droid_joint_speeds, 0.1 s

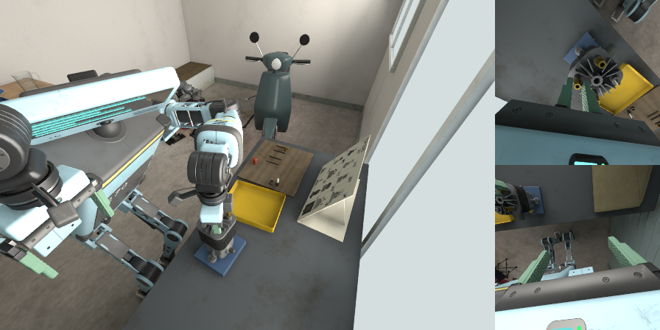R joints 28 131 47 116 -37 98 -130, 336 -272 1125, 0 0 -100, 0 -100 0, 110. L joints 137 -1 -83 76 101 -99 -83, 493 -77 958, 0 0 -100, -32 95 0, 18. Torso joints 300. Base. Camera 677 -371 1484, -24 70 -67, 95 33 0

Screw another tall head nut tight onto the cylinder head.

[0.00, -0.01, 0.00, 0.01, 0.00, 0.00, 0.00, 0.00, 0.17, 0.00, -0.23, -0.02, 0.18, 0.16, 1.91, 0.83, 0.002, 0.000, 0.000, 0.00]
